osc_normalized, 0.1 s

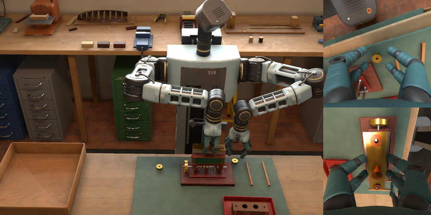R 412 15 1028, 4 -5 -100, -100 0 -4, 35, tips 19 -26 130, 19 25 130, -19 26 130, -19 -26 130. L 319 149 920, 0 1 -100, 31 95 1, 37, tips 19 27 131, 19 -26 131, -19 -26 131, -19 26 131. Base. Camera 1526 -147 2026, -81 -2 -59, -2 100 0

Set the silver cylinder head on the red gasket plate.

[-0.001, 0.000, -0.013, 0.010, 0.016, -0.001, 0.64, 0.000, 0.000, 0.000, 0.000, 0.000, 0.000, 0.000, 0.000, 0.000, 0.000, 0.000, 0.000, 0.000, 0.000, 0.000, 0.000, 0.000, 0.000, 0.34, 0.000, 0.000, 0.000, 0.000, 0.000, 0.000, 0.000, 0.000, 0.000, 0.000, 0.000, 0.000, 0.000, 0.000, 0.000]
